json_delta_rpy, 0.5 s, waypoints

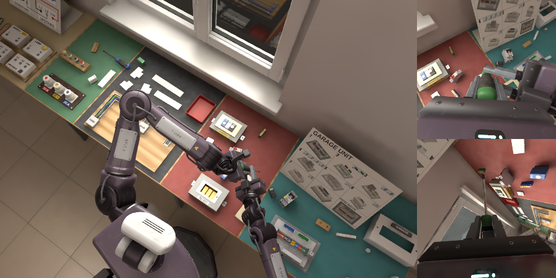R 526 41 243, 62 69 -38, -74 35 -57, 26. L 512 54 266, 51 -25 -82, -43 -90 1, 29. Base. Camera 146 -132 1508, 26 28 -92, 75 -66 1

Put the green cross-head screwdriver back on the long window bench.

{"right": {"position": {"x": 0.1, "y": 1.2, "z": -0.1}, "rotation": {"roll": -0.4, "pitch": 0.0, "yaw": 0.1}, "grip": 0.00}, "left": {"position": {"x": 0.4, "y": -0.1, "z": 0.2}, "rotation": {"roll": -0.1, "pitch": -0.1, "yaw": 0.0}, "grip": 0.43}, "base": {"forward": 0.0, "left": 0.4, "turn_left": 0.0}}
